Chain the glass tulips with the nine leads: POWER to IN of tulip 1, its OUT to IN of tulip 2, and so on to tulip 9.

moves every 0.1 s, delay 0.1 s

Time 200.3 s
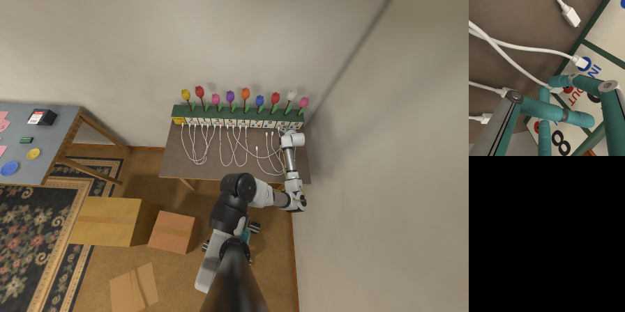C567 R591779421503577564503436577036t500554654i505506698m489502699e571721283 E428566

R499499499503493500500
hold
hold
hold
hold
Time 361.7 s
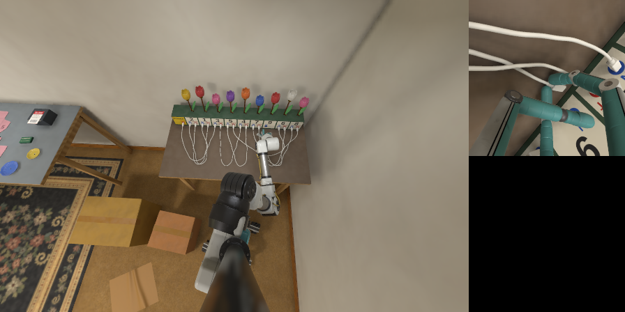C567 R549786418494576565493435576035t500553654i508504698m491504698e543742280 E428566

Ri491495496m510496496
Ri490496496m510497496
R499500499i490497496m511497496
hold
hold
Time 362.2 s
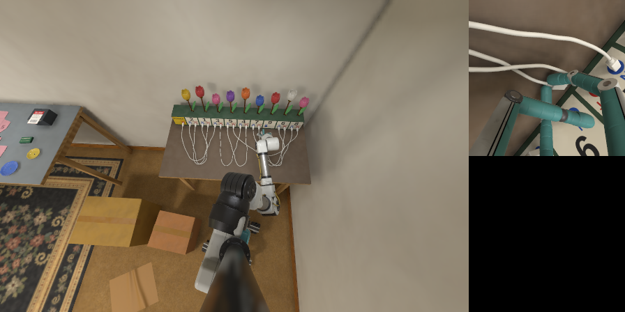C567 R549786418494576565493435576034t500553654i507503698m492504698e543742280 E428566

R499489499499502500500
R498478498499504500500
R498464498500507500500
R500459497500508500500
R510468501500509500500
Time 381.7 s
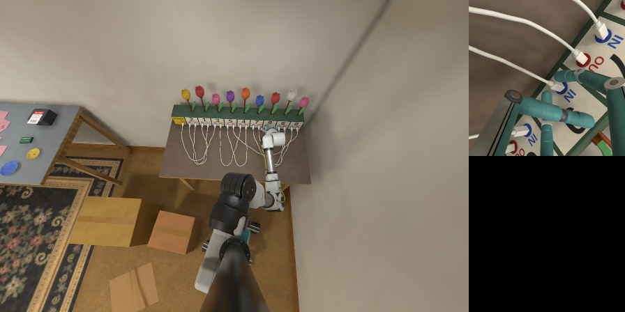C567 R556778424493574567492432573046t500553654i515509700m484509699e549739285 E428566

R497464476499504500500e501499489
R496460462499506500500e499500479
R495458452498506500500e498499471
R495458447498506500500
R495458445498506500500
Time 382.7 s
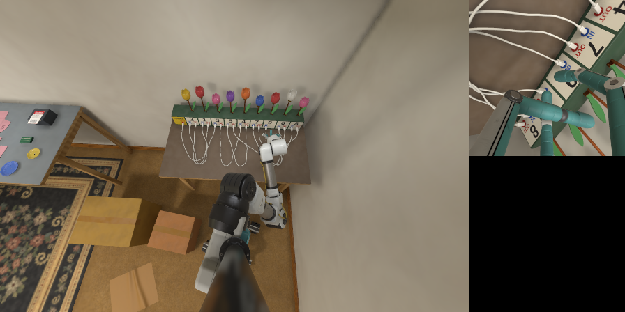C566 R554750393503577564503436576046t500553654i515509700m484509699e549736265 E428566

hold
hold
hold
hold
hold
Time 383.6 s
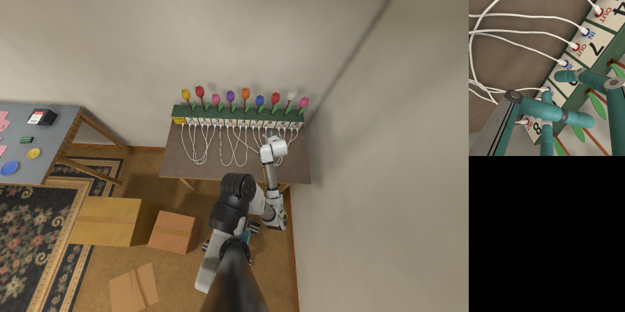C566 R554749391503577564503436577046t500553654i515509700m484509699e549736264 E428566

hold
hold
hold
R499498499
done
